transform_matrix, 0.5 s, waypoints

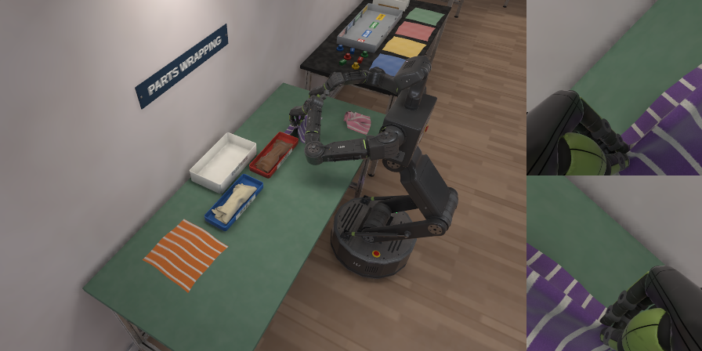R 550 -116 91, 3 0 -100, 100 7 3, 0, tips 15 40 125, 21 52 126, 4 50 125, -13 47 122, -27 49 109. L 556 74 91, 3 -1 -100, -98 17 -3, 0, tips 15 -38 125, 21 -50 125, 4 -48 125, -13 -46 122, -28 -49 110. Base. Camera -159 1555 1407, 37 -58 -73, -85 -53 -1
right matrix: -0.070 0.997 0.028 0.550 0.998 0.070 0.001 -0.116 -0.001 0.028 -1.000 0.091; gripper: 0.000; thumb: 0.015 0.040 0.125; index: 0.021 0.052 0.126; middle: 0.004 0.050 0.125; ring: -0.013 0.047 0.122; little: -0.027 0.049 0.109
left matrix: -0.173 -0.984 0.031 0.556 -0.985 0.173 -0.009 0.074 0.003 -0.032 -0.999 0.091; gripper: 0.000; thumb: 0.015 -0.038 0.125; index: 0.021 -0.050 0.125; middle: 0.004 -0.048 0.125; ring: -0.013 -0.046 0.122; little: -0.028 -0.049 0.110
base: 0.000 0.000 0.000

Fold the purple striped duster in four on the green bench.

right matrix: -0.083 0.996 0.014 0.524 0.997 0.083 -0.008 -0.116 -0.009 0.014 -1.000 0.147; thumb: 0.017 0.059 0.117; index: 0.020 0.041 0.122; middle: 0.005 0.045 0.122
left matrix: -0.152 -0.988 0.011 0.528 -0.988 0.152 0.000 0.074 -0.002 -0.011 -1.000 0.148; thumb: 0.017 -0.060 0.117; index: 0.020 -0.040 0.121; middle: 0.004 -0.044 0.123; ring: -0.013 -0.047 0.122; little: -0.028 -0.050 0.110
